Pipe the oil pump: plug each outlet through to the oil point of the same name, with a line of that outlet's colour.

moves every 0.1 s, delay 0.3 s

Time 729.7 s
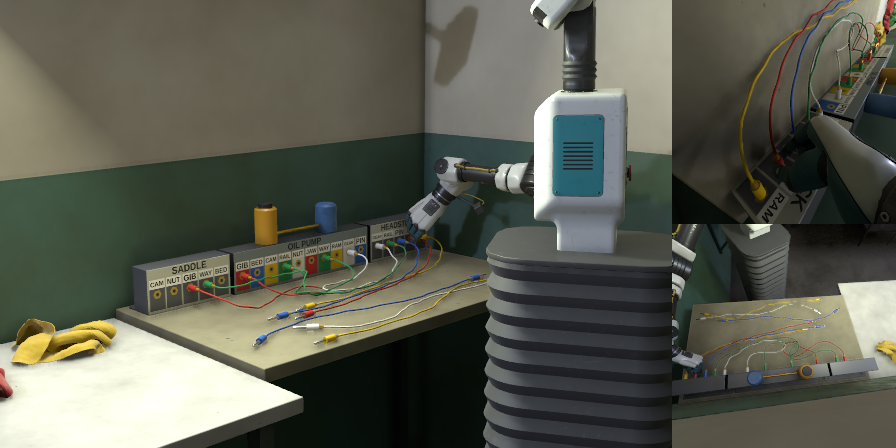C512 R555647903471570566436537433000t516540624i516561627m507545563r490543556l478542551e624592823

R495496505
R495496504
Rt504538476i509451470
hold
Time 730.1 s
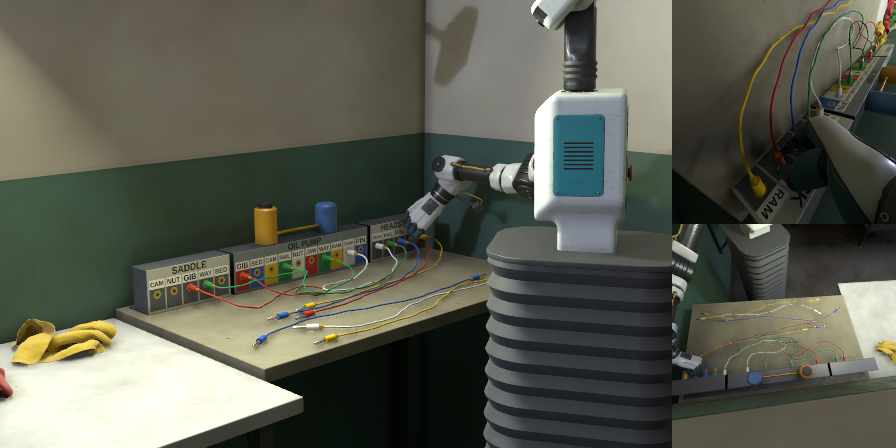C512 R555647904472570565436537432000t517542623i516563626m507545563r490543556l478542551e621592823

R496496503
R499497500502502501500
R501499495
R501499494502502501500
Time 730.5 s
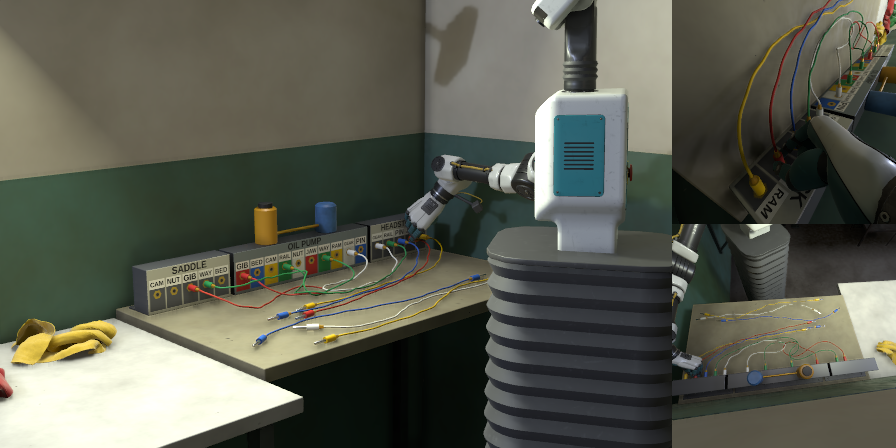C512 R555647904472570565436537432000t517542623i516563627m507545563r490543556l478542551e621592823

R501498495501501501500t504530484i507461481
Rt502511496i502486496
R500498496t501499500i500501500
R500498497t501498500i500504500
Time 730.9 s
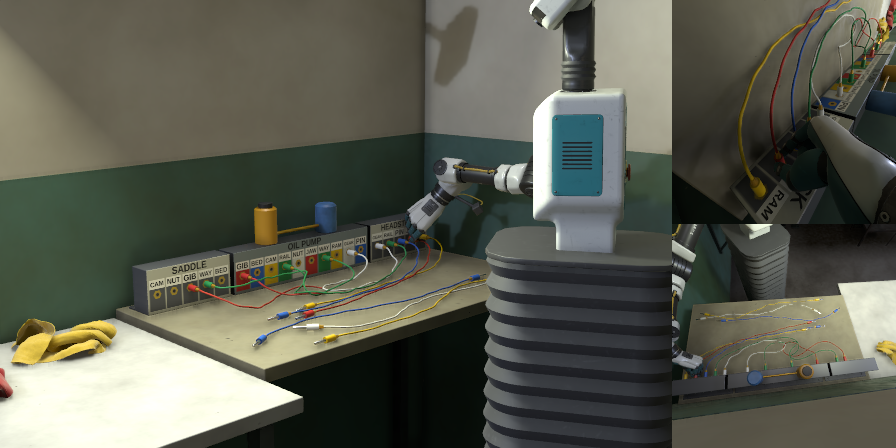C512 R555647904472569567435538435000t515541623i516563626m507545563r490543556l478542551e627592823

Rt501497499i500506500
Rt500491500i500507499m500499505r500498503l501498502
Rt500489500i500502499m500499504r500497504l500499503
Rt499492500i499499499m500500506r500498506l501498506
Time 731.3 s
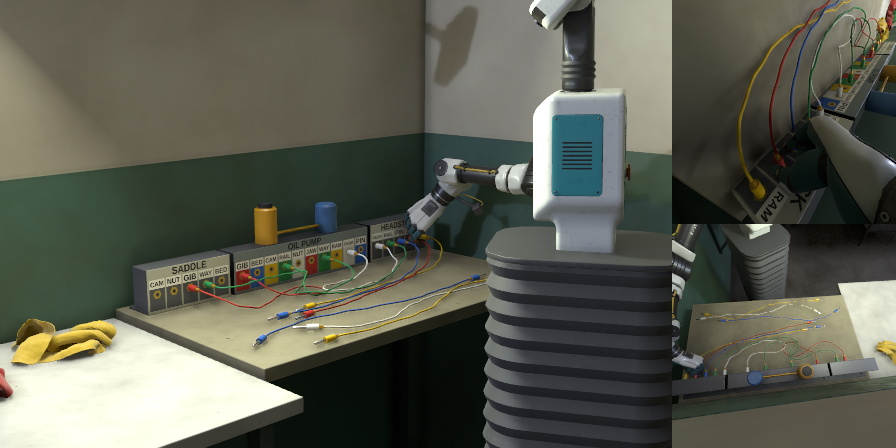C512 R555647903472569567434538434003t516537624i516566626m507545563r490543556l478542551e627592823

Rt499497501i499497500m499500506r500499503l500499503
R502495497499502500500m500500503r500500502l501498503
R503490492498505499500m500500502r500500502l501499503
R504487488495509497500m500500502
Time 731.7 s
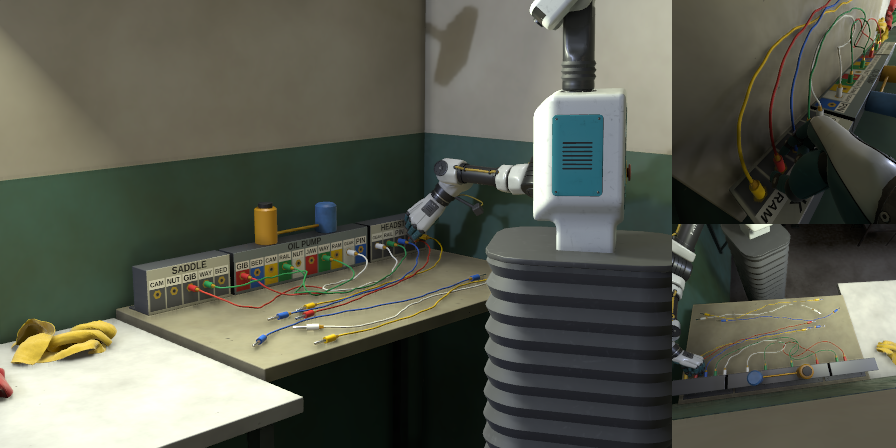C512 R555647903472569567434538434013t515527624i515567626m507544569r490540561l478540556e627592823

R503487485493513496500r500500502
R500488483491515496500r500500502
R498489483490516496500m500500502r500500502l500500501
R497490483490517497500r500500502
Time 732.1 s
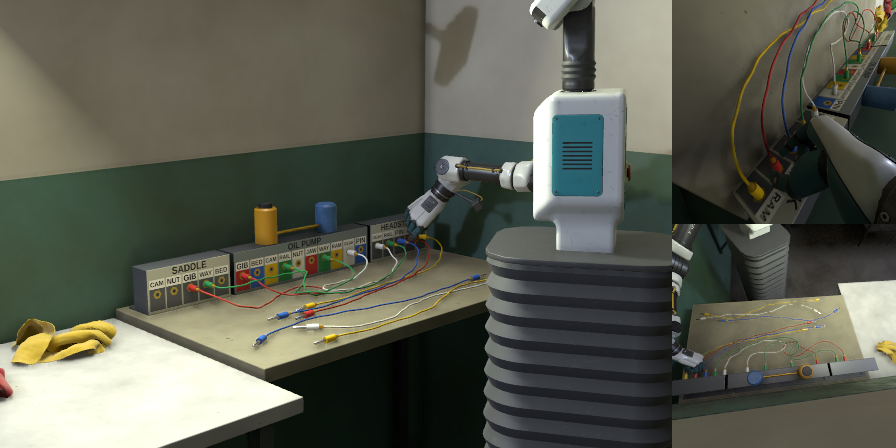C512 R556644900481573566429536439012t515528625i515567626m507544572r490540563l479539558e631591823

R496491483490517497500
R496492483490516497500
R495492483490516498500
R495493483490516499500
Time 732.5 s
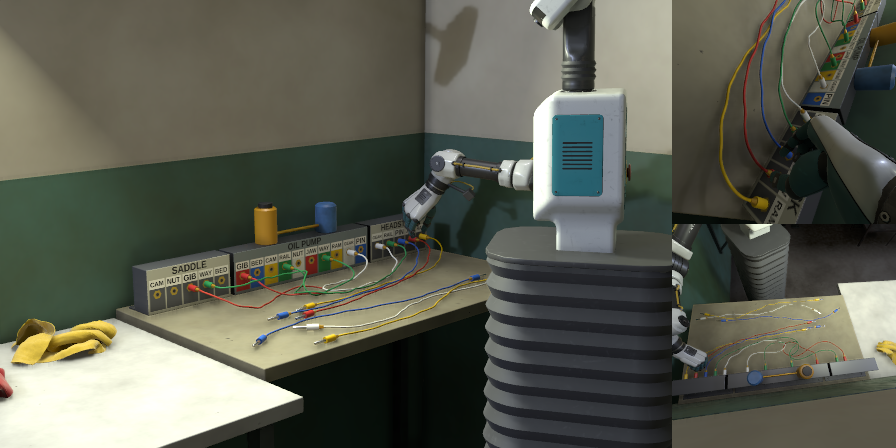C512 R556640892502583555417532455012t515528625i515566626m507544574r490540566l479539559e630592823

R495494483489516499500
R495495482489516499500
R494495482489516500500
R494494483489516500500
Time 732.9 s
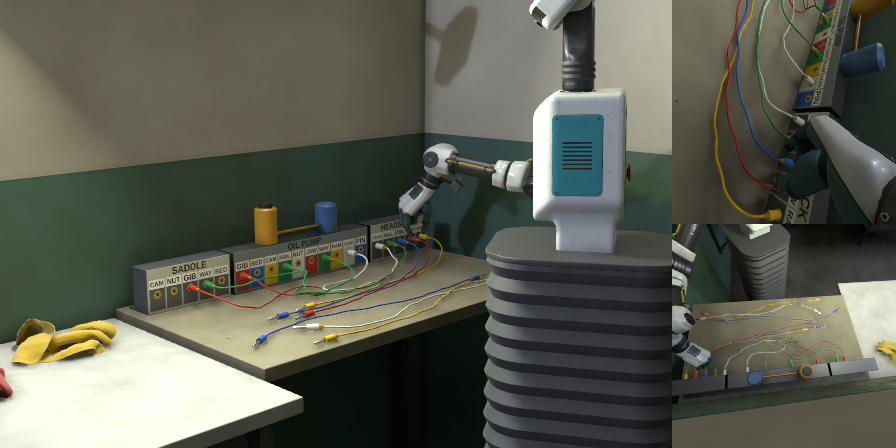C512 R554638885515590540409528471012t515528625i515566626m507544574r490540566l479539559e627593822

R494495483489515501500
R495496482489515501500
R495496482489516502500
R495496482489516503500
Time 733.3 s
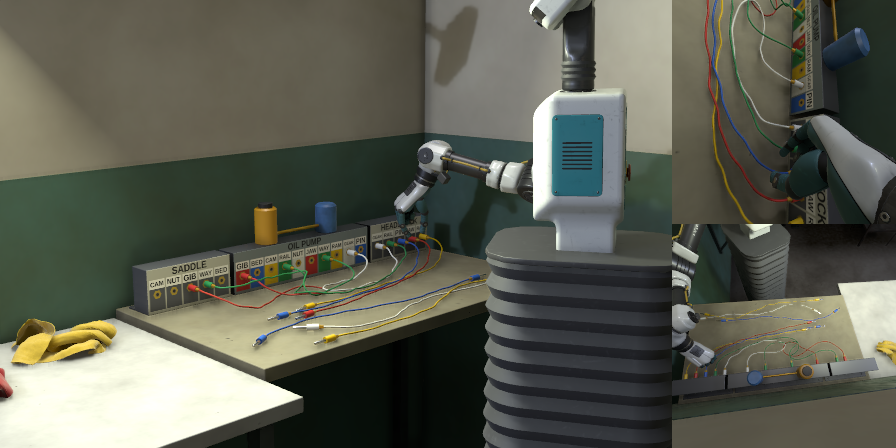C512 R551637877522595520404525489012t515528625i515566626m507544574r490540566l479539559e624595821

R495496482489516503500
R495496482489515503500
R494497482490515504500
R494497481490515505500
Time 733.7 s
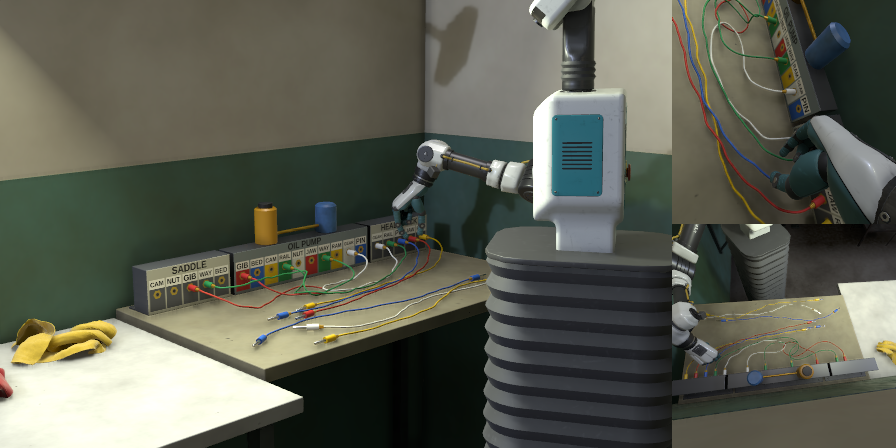C512 R549637869521598499403521508012t515528625i515566626m507544574r490540566l479539559e626595821

R495497480490516506500
R495497480490516506500
R495498480490515506500
R495498479490515507500
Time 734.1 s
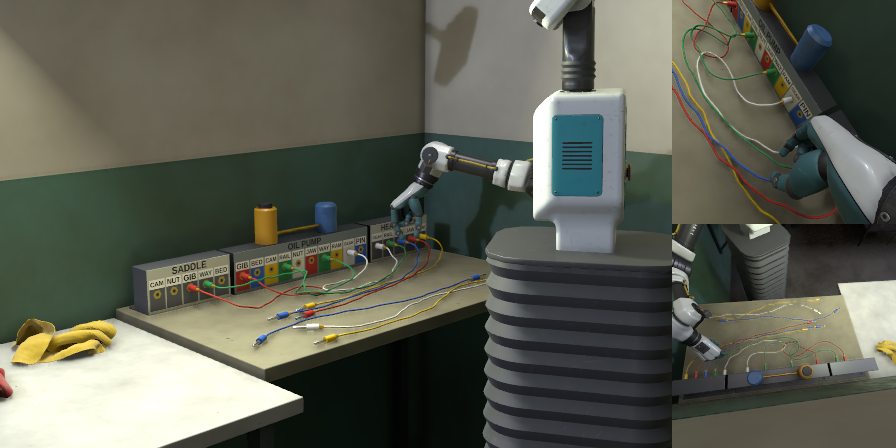C512 R546636861512597481405517527012t515528625i515566626m507544574r490540566l479539559e632592822

R495498479491515508500
R495498478491516508500
R494499477491516508500
R494499477492515509500
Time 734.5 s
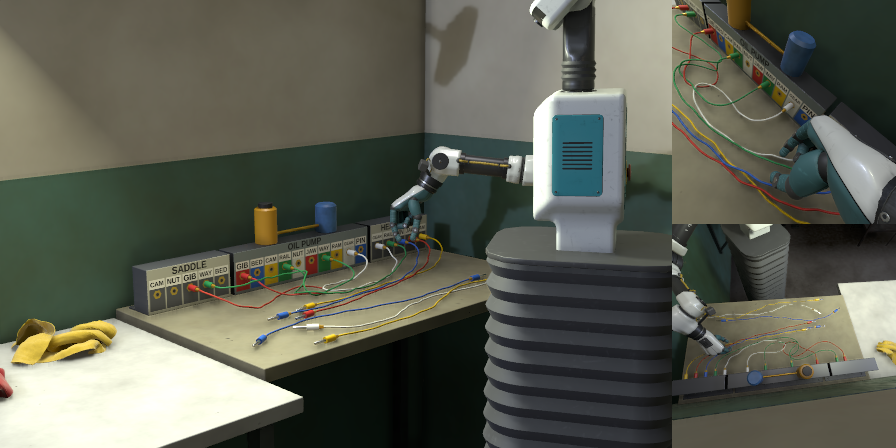C512 R543636853499595468411513543012t515528625i515566626m507544574r490540566l479539559e638588823

R494499476492515510500
R494499474492515510500
R494499472493515510500
R493499469493515511500
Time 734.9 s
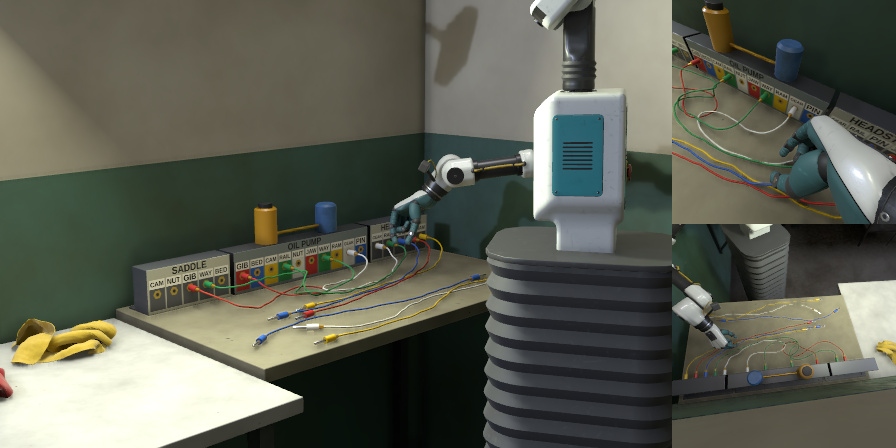C512 R540636843478589459421509561012t515528625i515566626m507544574r490540566l479539559e647578826

R493499468493515511500
R494499471495514510500
R494499475497511509500
R495499482498507506500
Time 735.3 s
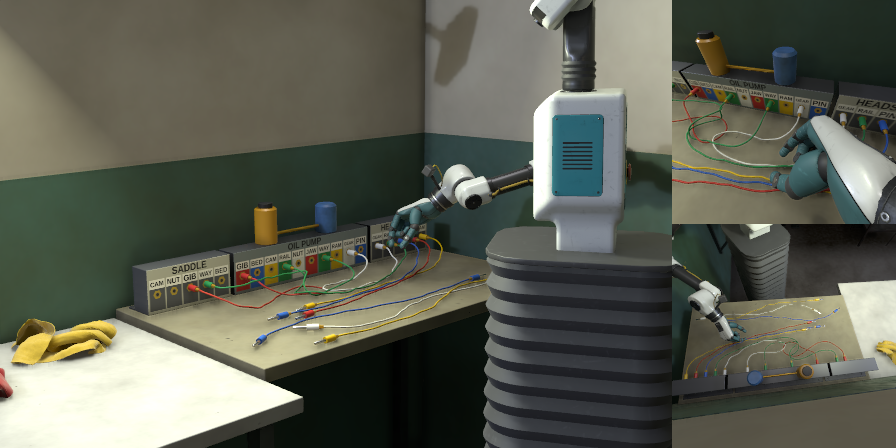C512 R536636830454578458437505578012t515528625i515566626m507544574r490540566l479539559e654584821

hold
R499499498
hold
hold
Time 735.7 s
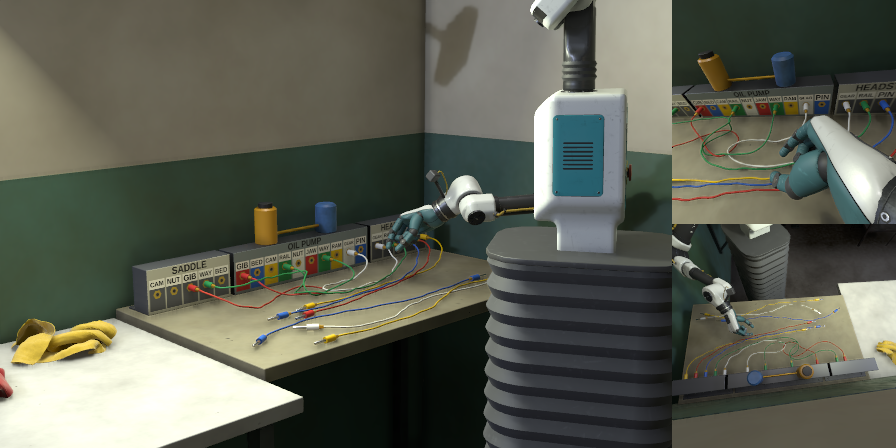C512 R534635822442572461446502584012t515528625i515566626m507544574r490540566l479539559e656600811

hold
hold
R498500499
hold
hold
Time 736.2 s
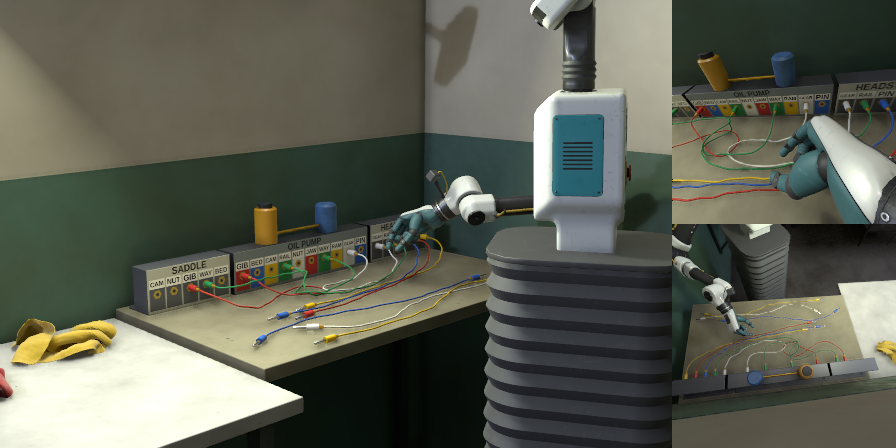C512 R534635822443572461446502584012t515528625i515566626m507544574r490540566l479539559e656600810

R499499499500500500500
hold
B500501501
B503508507
B507521518
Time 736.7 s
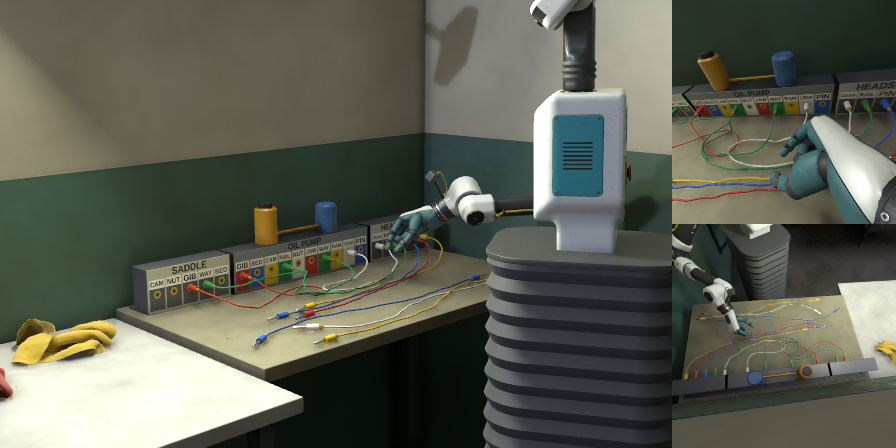C512 R534636822443572461446503584012t515528625i515566626m507544574r490540566l479539559e655601810

B511536530
B514546539
B516552543
B516551543
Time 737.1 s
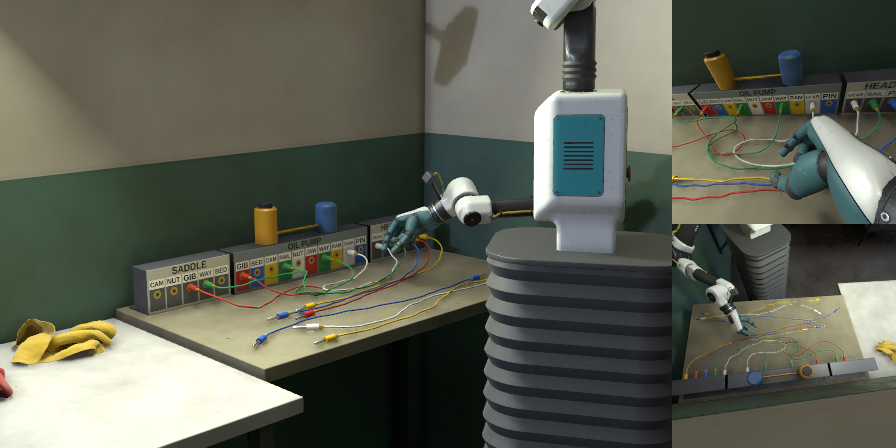C512 R527636815444572459443503582012t515528625i515566626m507544574r490540566l479539559e645602804

B513545538
B510534529
R504499504 B506521518
hold
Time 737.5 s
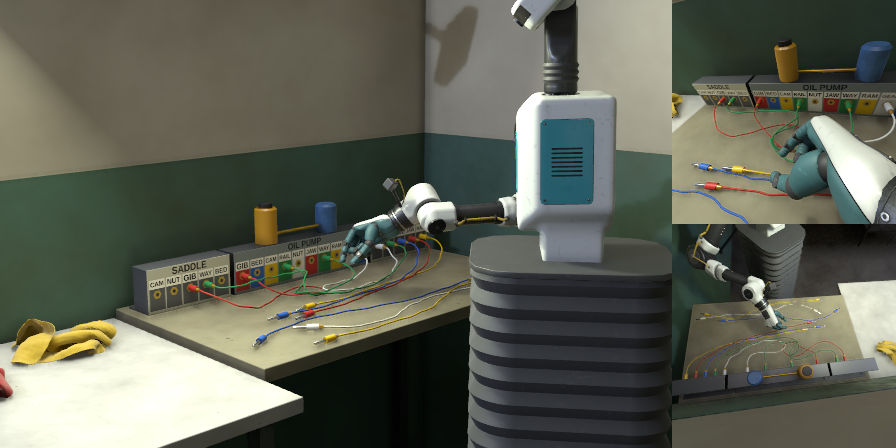C512 R499635781450572453433502574012t515528625i515566626m507544574r490540566l479539559e620601788

hold
hold
hold
hold
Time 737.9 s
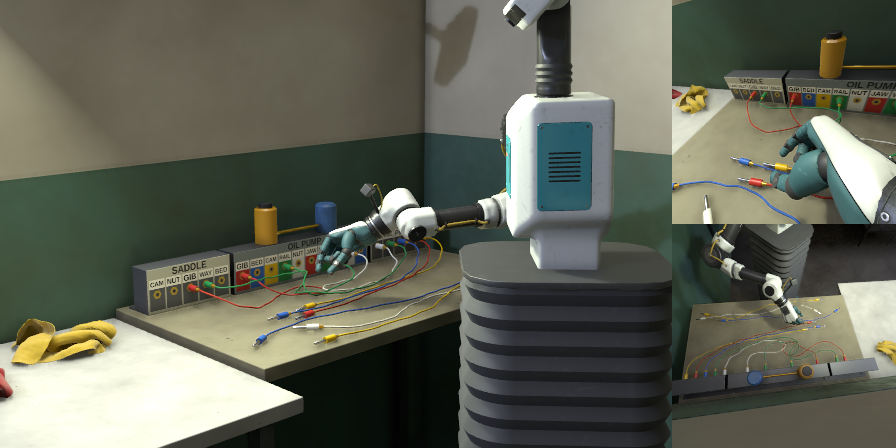C512 R492636770452572450430502571012t515528625i515566626m507544574r490540566l479539559e614601784

hold
hold
hold
hold
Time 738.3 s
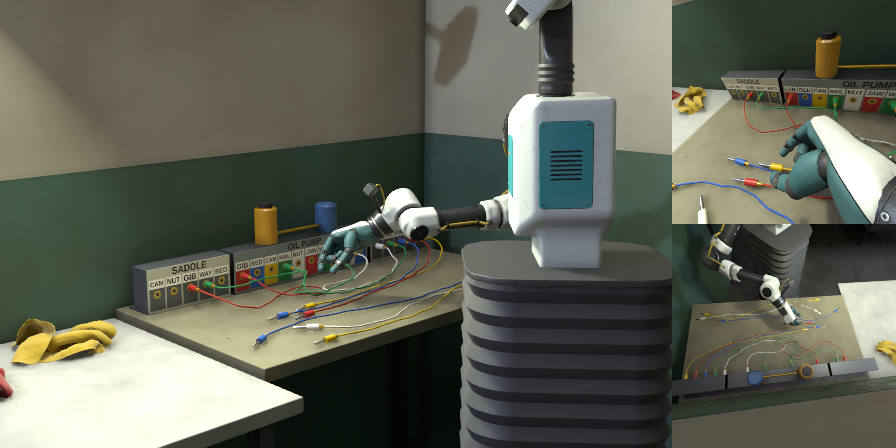C512 R493636771452572450430503571012t515528625i515566626m507544574r490540566l479539559e614601783

R492505501
R484514502500499500500
R479529502500498500500
R479540502500498500500
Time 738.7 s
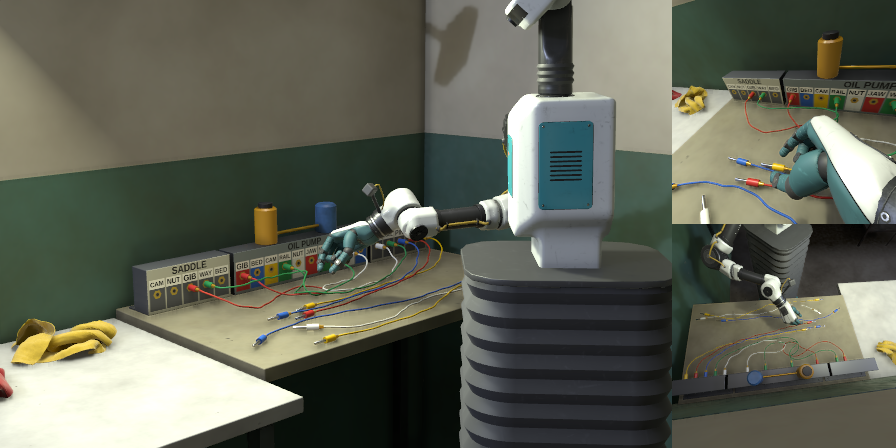C512 R492636771452572450430502571012t515528625i515566626m507544574r490540566l479539559e613604782

R486539500
R494530499
R499519499
R500512500t500506500i501493500
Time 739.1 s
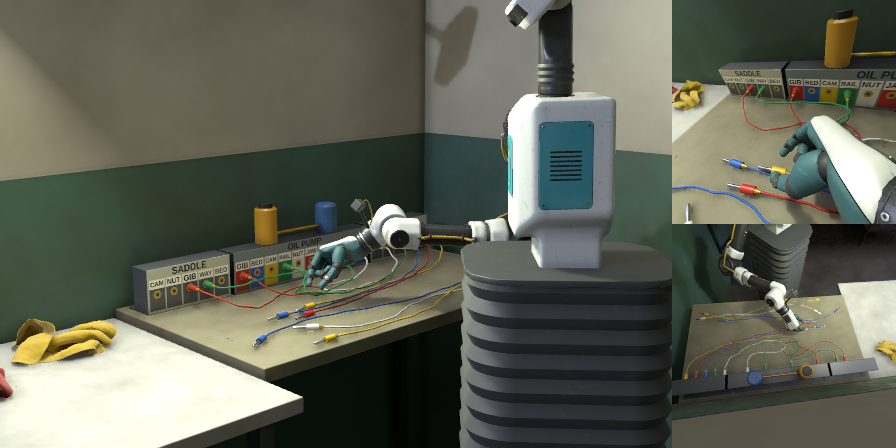C512 R484650772453572448428503569012t515528625i515566626m507544574r490540566l479539559e604620767

R500506500
Rt500506500i500493500
Rt499506499i500493499
R501502499t499506499i500493499
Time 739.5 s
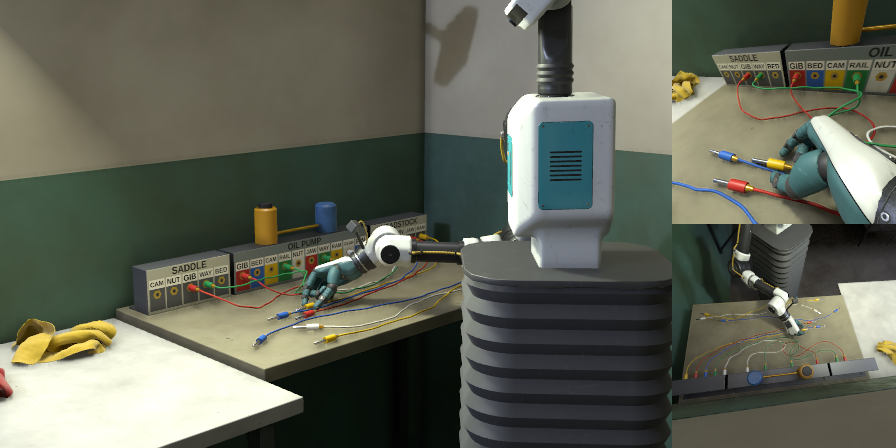C512 R483657772453571449428502569009t515530625i516564626m507544574r490540566l479539559e603622763

Rt499502499i500495499
R501501499t500506498i501493498r500500499
Rt500511497i502488496m500500497r500500497l500501498
R501500499t500514496i502486495l501500497
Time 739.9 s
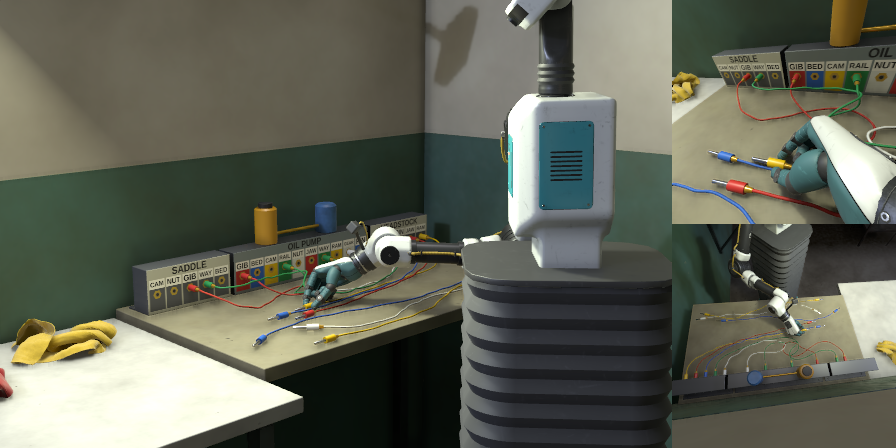C512 R483657772452571449428502569003t516534625i516559626m507544574r490540566l479539559e603622763

Rm500500497r500500497
Rm500500497r500500497l501501497
R501500499m500500497r500500497l501500497
Rt501513496m500500497r500500497
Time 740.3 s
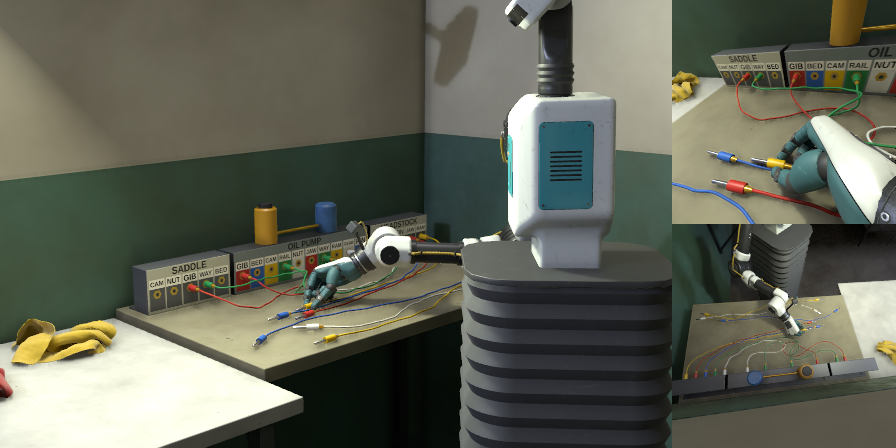C512 R483657772453572449428502569001t516534625i516558626m507544571r490540563l479539557e603622763

R501499499m500500497r500500497l500500498
R502495499
R502489500500502499500m500500497r500501497l500501498
R504483503500506500500t501510497i502490497m500500497
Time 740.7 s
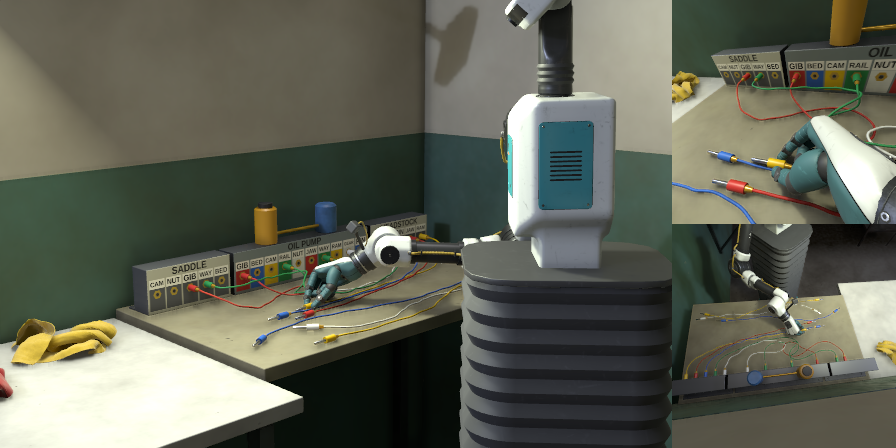C512 R483657772453572449428502569001t515535625i516558626m507544569r490540560l480539554e603622763

R507479506499510500500t500507498i501493498r499501499l500501499
R512478512499515499500m499500500r499501500l500501500
R516478517499518498500m500500501r499501501l500501501
R518481520498519498500i501492498m500500502
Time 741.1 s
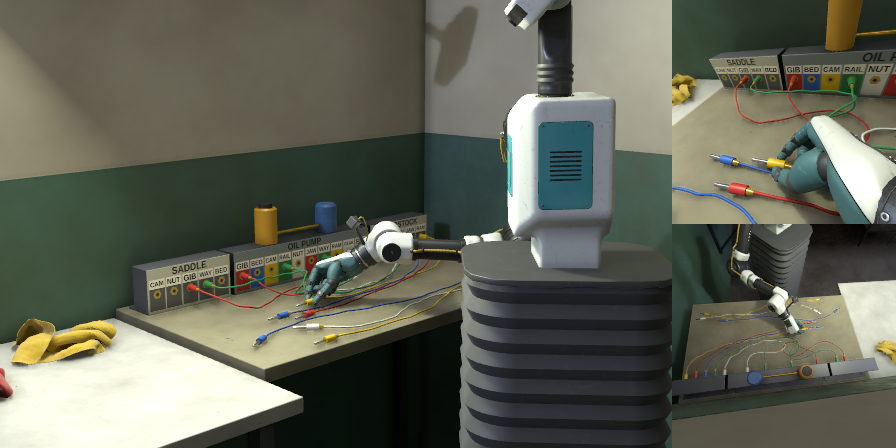C512 R485653773450572451432503574001t515534625i516558626m507544565r491541557l479540552e606620766

R519484521498519499500t501509498i502491497m500500501
R519487523498519499500t501510497i502489496m500500499
R519489524498519499500t501511497i502488496r500501499l500500499
R518491525498519499500t501513496m500501498r500501498
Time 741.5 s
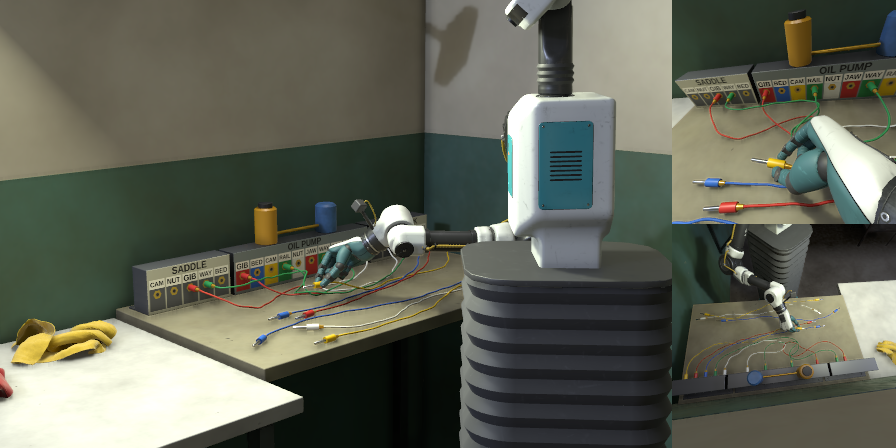C512 R491644782441572464454506588002t515534625i516559626m507544566r490542558l478541553e613613773

R518493526498519500500t501512497i501489497m500501498l500501498
R517494527498519500500t501510497i501490497
R517495527497519500500t501507498i501493498m500499500l501500500
R517497528498519500500m500499502r500500501l501499501
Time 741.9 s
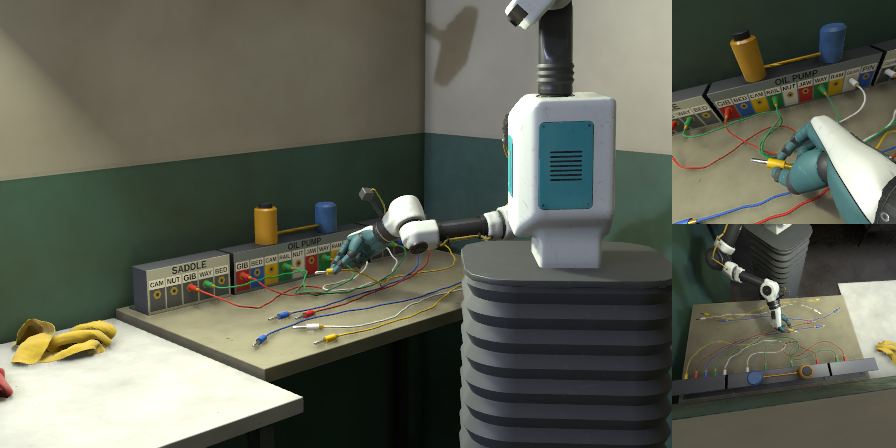C512 R499640793434572480480509598002t515534625i516558626m506545564r490542557l478541552e617601783

R516498529498519499500r500499502l501499502
R514499530498520499500m500500502
R513499530498520500500t501508498
R512501531498519501500
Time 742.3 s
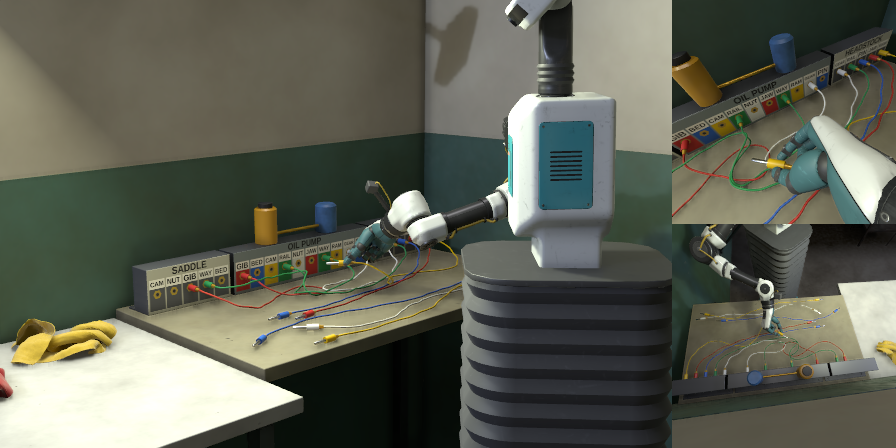C512 R506639804430571494504512599002t515534625i516558626m507544564r490543557l478541552e617590790

R510502533498519501500
R507503533498519501500
R505505533498519500500
R501507534498519500500
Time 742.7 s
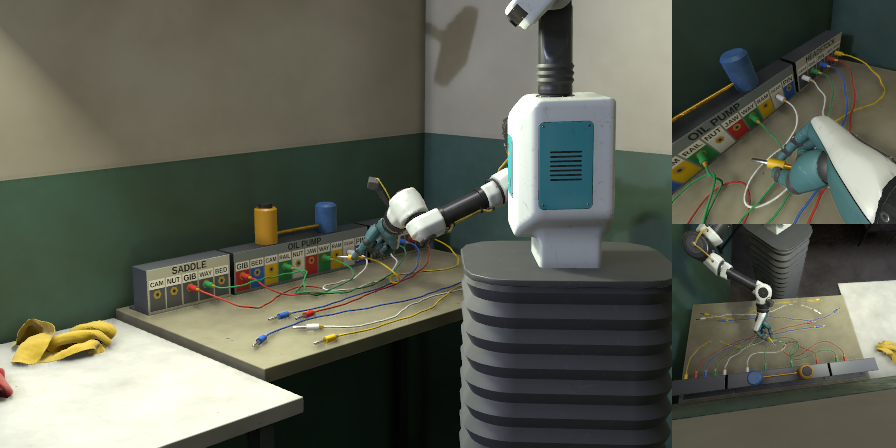C512 R512640821431571514535516592002t515534625i516558626m507544566r490542558l479541553e614586793

R496509534499519501500
R491510531499516501500t500509497i501491497
R488510525499513501500t501510497i502490497m500500499
R489507517500509501500t501512496i502489496m500500498r500501499l500500499
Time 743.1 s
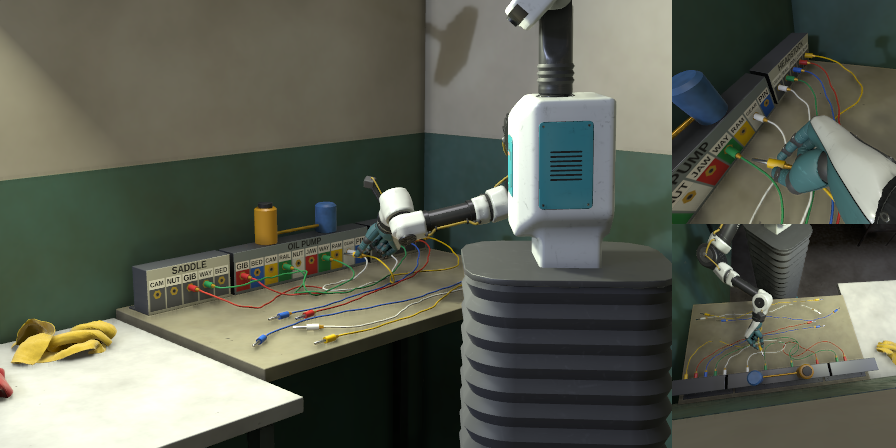C512 R514643837437571530559519578002t515534625i516558626m507544566r490542558l479541553e606603784

R491504510501505500500t501513496i502488496r500501498
R496501505501502500500t501511496i502489496m500501498l500501498
R499499501t501508498i501493498m500500499l500501499
Rt501507498m500500501r500500501l500500501
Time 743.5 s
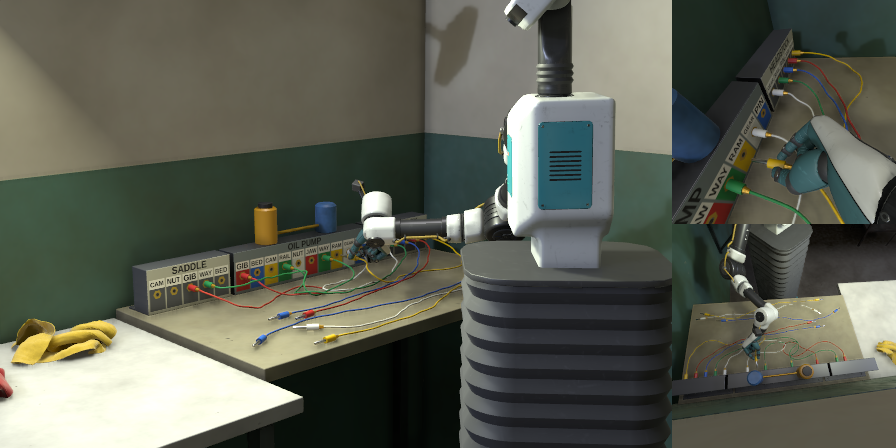C512 R510647847442571540571521567001t515534625i516558626m507544565r490542558l478541553e592611777

Rm500499502l501499502
Rm500499503r500499502
hold
R501497499
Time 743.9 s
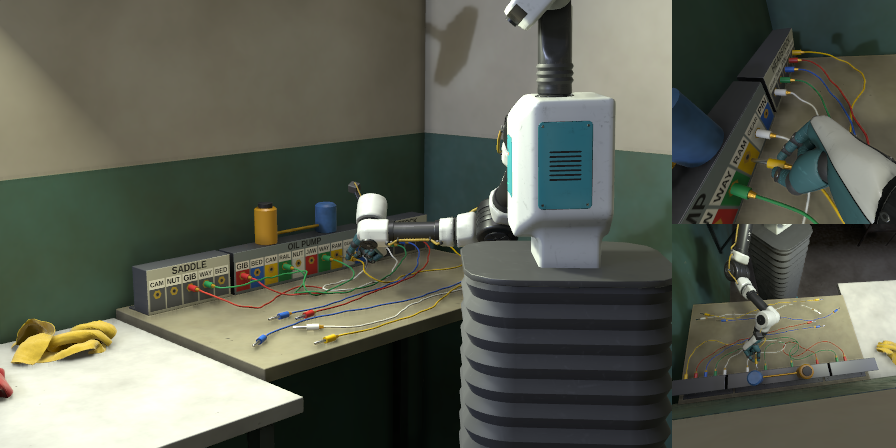C512 R509648848442571540572521566002t515534625i516558626m507545564r490542557l478542552e591612777

hold
hold
hold
R499498500500502500500
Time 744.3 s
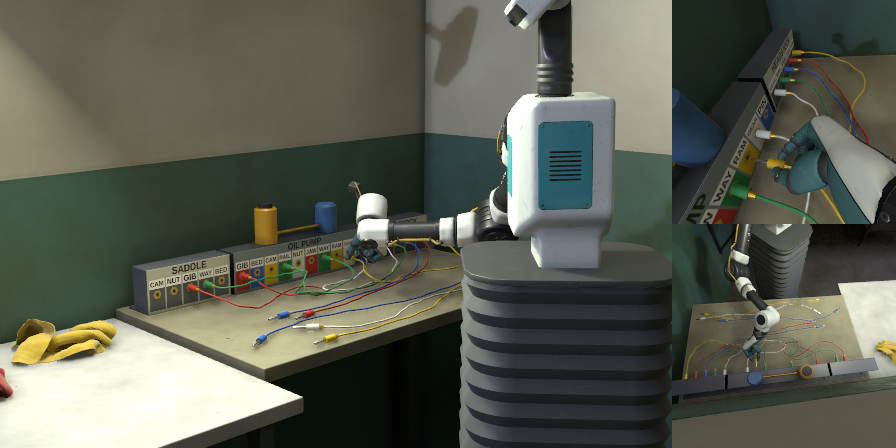C512 R509647848442571541572521566002t515534625i516558626m507544566r490542559l479541553e591611777

R498498501500503500500
R497498501
R497498502
R498498502
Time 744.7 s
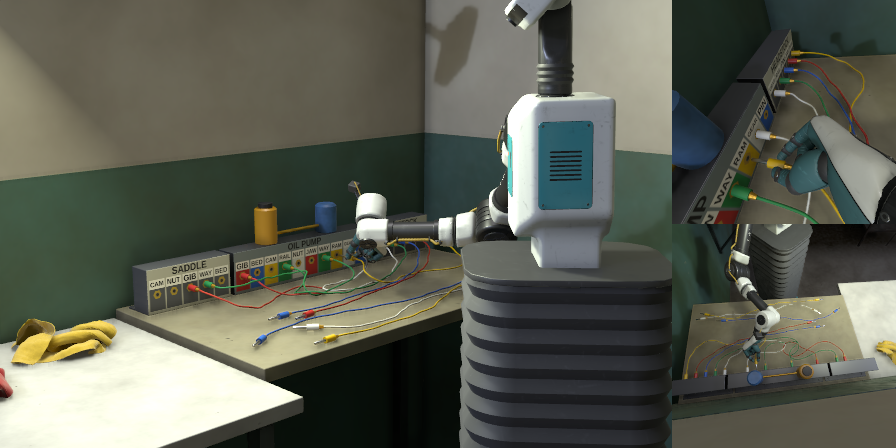C512 R509647848443571542574521565002t515534625i516558626m507544566r490542559l479541553e589612776

R498498502
R497498502
R497498502
hold
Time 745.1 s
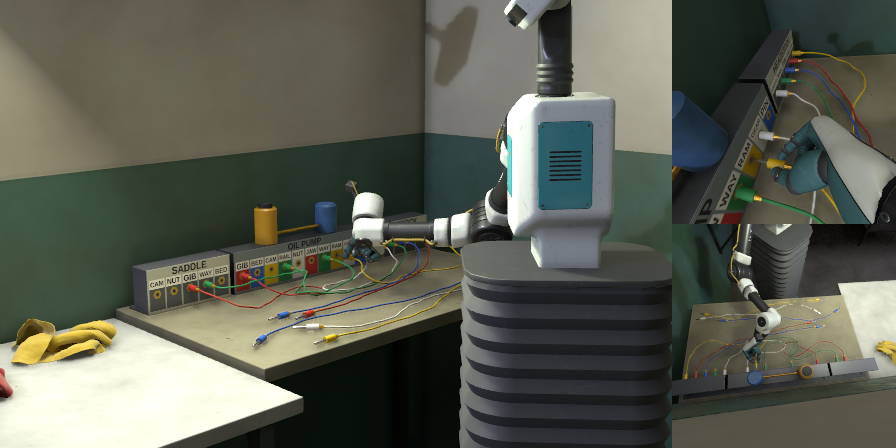C512 R508647850444571542574521564002t515534625i516558626m507544566r490542559l479541553e587612776

hold
hold
R499497501t501512497i502488496m500500501r500500501l500500501
R497498502t502519493i503481492m500501500
R495498503t502523491i504477490m500501498r500501499l500500499
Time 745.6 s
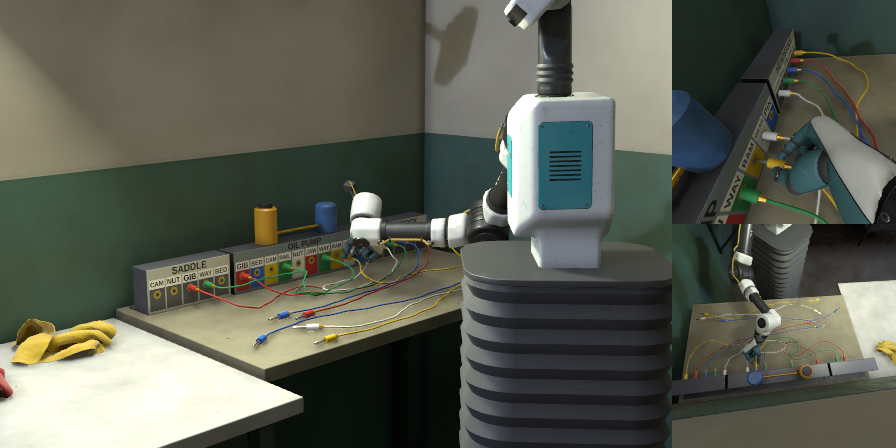C512 R507647850444571542574521564002t515534625i516558626m507544566r490542559l479541553e586612775

R494499504t502523491r500501498l500501498
R495498504m500500497r500501497
R497499502t502517494i503483493
R499498500t501506498i501494498m500500501r500500501l500499501
